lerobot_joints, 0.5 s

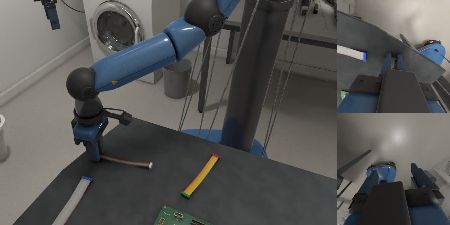R joints 13 27 83 0 -110 -13, 576 -331 988, 0 0 -100, 0 -100 0, 94. L joints 0 28 50 2 -76 -41, 595 207 820, 3 -3 -100, -65 -76 0, 16. Torso joints 782. Base. Camera 662 767 1404, -35 -68 -64, -89 45 1
{"right_j1.pos": 13.1, "right_j2.pos": 27.0, "right_j3.pos": 82.6, "right_j4.pos": 0.0, "right_j5.pos": -109.6, "right_j6.pos": -13.1, "right_grip.pos": 100, "left_j1.pos": -0.3, "left_j2.pos": 28.5, "left_j3.pos": 49.6, "left_j4.pos": 1.5, "left_j5.pos": -76.4, "left_j6.pos": -40.7, "left_grip.pos": 17, "t1.pos": 782.5, "forward.pos": 0.0, "left.pos": 0.0, "turn_left.pos": 0.0}

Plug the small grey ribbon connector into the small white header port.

{"right_j1.pos": 13.1, "right_j2.pos": 26.9, "right_j3.pos": 82.7, "right_j4.pos": 0.0, "right_j5.pos": -109.7, "right_j6.pos": -13.1, "right_grip.pos": 100, "left_j1.pos": 1.7, "left_j2.pos": 25.8, "left_j3.pos": 56.7, "left_j4.pos": 1.5, "left_j5.pos": -80.9, "left_j6.pos": -39.5, "left_grip.pos": 1, "t1.pos": 782.5, "forward.pos": 0.0, "left.pos": 0.0, "turn_left.pos": 0.0}
